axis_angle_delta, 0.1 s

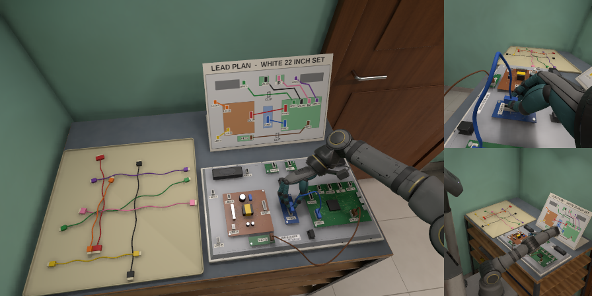R 489 184 911, -63 19 -75, 25 97 3, 6, tips 12 29 104, 18 46 105, 3 49 105. Base. Camera 208 414 1601, 58 -7 -81, -12 -99 0

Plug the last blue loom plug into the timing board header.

position: 0.0 0.0 -0.4; rotation: -0.25 -0.31 0.92 3.8; gripper: 0.0; thumb: -0.1 0.7 -0.2; index: 0.0 -0.5 -0.2; middle: 0.0 -0.2 -0.1
base: 0.0 0.0 0.0
